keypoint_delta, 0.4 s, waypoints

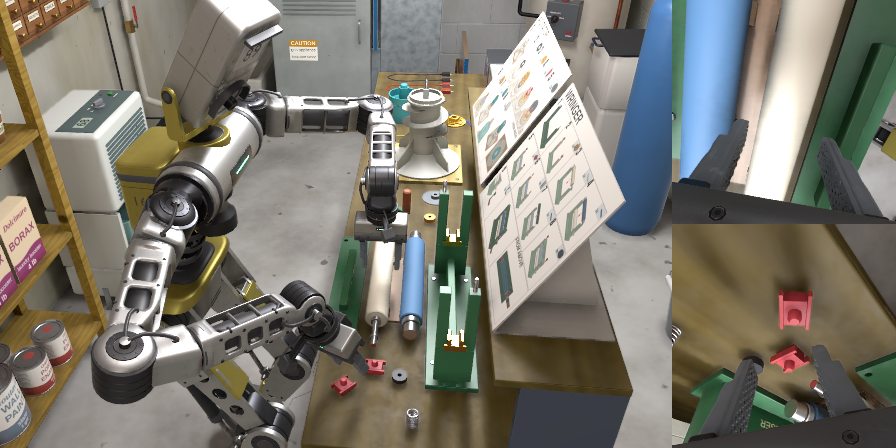R -2 879 823, 37 90 22, -77 16 62, 48. L 70 873 1112, 0 100 0, -99 0 13, 60. Base. Camera 949, -2 57 82, 100 3 0

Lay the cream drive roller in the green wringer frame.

R493506493477513499495492519 L500500500502500501502500500 B500500500
